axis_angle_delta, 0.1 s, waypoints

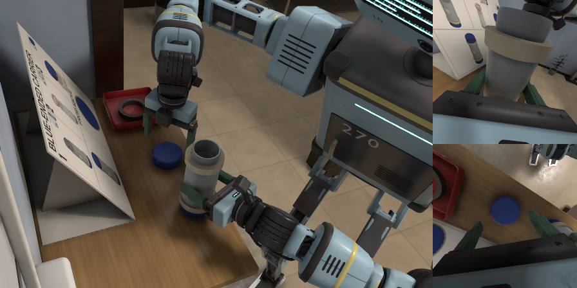R 350 -422 74, -1 0 -100, -25 97 0, 100. L 411 -281 90, -9 -98 -17, -100 9 0, 71. Camera 930 27 782, -64 -35 -69, -59 79 15

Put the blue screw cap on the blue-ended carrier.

right position: 0.0 -0.1 -0.9; rotation: 0.04 0.01 1.00 2.8
left position: 0.0 0.0 0.0; rotation: 0.90 -0.44 -0.04 0.4; gripper: 6.2
